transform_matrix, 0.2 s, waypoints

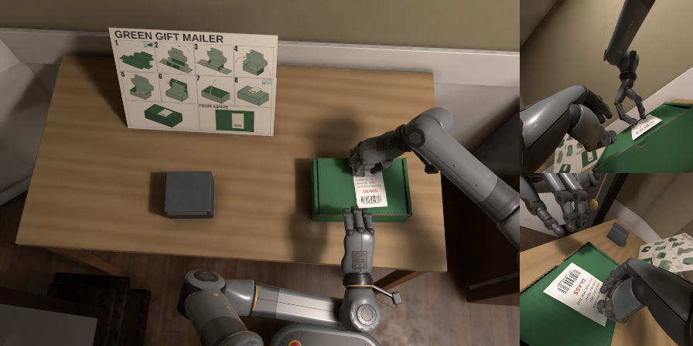R 592 5 92, -7 0 -100, -14 99 1, 12, tips 18 33 122, 25 63 124, 6 62 123, -14 65 121. L 445 34 137, 81 9 -58, -57 -7 -82, 23, tips 17 -28 123, 25 -67 125, 6 -67 124, -14 -67 121. Base. Camera 145 216 1213, 34 5 -94, 12 -99 -2
right matrix: -0.987 -0.143 -0.071 0.592 -0.144 0.990 0.004 0.005 0.070 0.014 -0.997 0.092; gripper: 0.012; thumb: 0.018 0.033 0.122; index: 0.025 0.063 0.124; middle: 0.006 0.062 0.123; ring: -0.014 0.065 0.121
left matrix: 0.117 -0.574 0.810 0.445 -0.993 -0.070 0.094 0.034 0.003 -0.816 -0.579 0.137; gripper: 0.023; thumb: 0.017 -0.028 0.123; index: 0.025 -0.067 0.125; middle: 0.006 -0.067 0.124; ring: -0.014 -0.067 0.121
base: 0.000 0.000 0.000

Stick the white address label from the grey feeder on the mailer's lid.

right matrix: -0.986 -0.144 -0.080 0.592 -0.144 0.990 -0.006 0.002 0.080 0.006 -0.997 0.082; gripper: 0.019; thumb: 0.017 0.029 0.123; index: 0.025 0.064 0.125; middle: 0.006 0.064 0.124; ring: -0.015 0.066 0.121
left matrix: 0.126 -0.668 0.733 0.434 -0.992 -0.087 0.092 0.085 0.002 -0.739 -0.674 0.146; gripper: 0.024; thumb: 0.016 -0.027 0.124; index: 0.025 -0.066 0.125
